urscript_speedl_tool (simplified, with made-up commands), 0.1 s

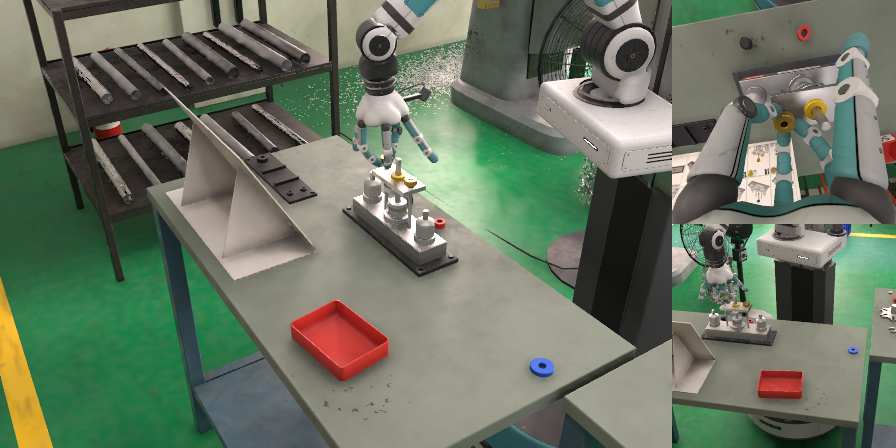R 85 687 1335, 8 100 -2, -53 3 -84, 21, tips 0 -19 145, 95 -31 143, 11 16 147, -11 14 146, -90 -29 145. Base. Camera 857, -2 54 84, 100 3 0

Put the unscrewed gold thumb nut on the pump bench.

speedl(in_tool([0.002, -0.001, -0.020, 0.00, 0.00, 0.00]), a=5)
rq_move(246)
set_thumb([0.000, -0.010, 0.000])
set_index([0.000, 0.000, 0.000])
set_middle([0.000, 0.010, 0.000])
set_ring([-0.010, 0.010, 0.000])
set_little([0.000, 0.000, 0.000])
set_base([0.000, 0.000, 0.00])
